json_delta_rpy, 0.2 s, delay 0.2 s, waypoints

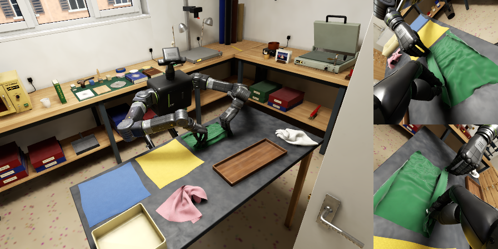R 499 -115 44, -1 0 -100, 18 98 0, 0, tips 13 43 124, 22 50 126, 4 53 125, -13 47 122, -27 49 110. L 525 67 64, -1 1 -100, 15 99 0, 0, tips 16 -40 125, 23 -52 126, 2 -47 125, -13 -47 121, -27 -49 110. Base. Camera 1319 -738 823, -70 46 -54, 59 80 -8

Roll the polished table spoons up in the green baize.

{"right": {"position": {"x": -1.2, "y": 0.2, "z": -2.9}, "rotation": {"roll": 0.0, "pitch": -0.1, "yaw": 0.7}, "thumb": {"thumb_x": 6.9, "thumb_y": 34.3, "thumb_z": -18.8}, "index": {"index_x": -4.1, "index_y": -21.0, "index_z": -10.2}, "middle": {"middle_x": 1.0, "middle_y": -9.9, "middle_z": -4.8}, "ring": {"ring_x": 0.0, "ring_y": 0.4, "ring_z": 0.0}, "little": {"little_x": -0.3, "little_y": 0.3, "little_z": 0.0}}, "left": {"position": {"x": -4.8, "y": 0.9, "z": -3.3}, "rotation": {"roll": 0.0, "pitch": 0.1, "yaw": -0.1}, "thumb": {"thumb_x": 4.1, "thumb_y": -35.3, "thumb_z": -19.6}, "index": {"index_x": -3.8, "index_y": 22.4, "index_z": -10.3}, "middle": {"middle_x": 2.5, "middle_y": 8.1, "middle_z": -5.2}, "ring": {"ring_x": 0.0, "ring_y": -0.4, "ring_z": 0.4}, "little": {"little_x": 0.1, "little_y": 0.0, "little_z": 0.0}}, "base": {"forward": 0.5, "left": 0.1, "turn_left": 0.0}}
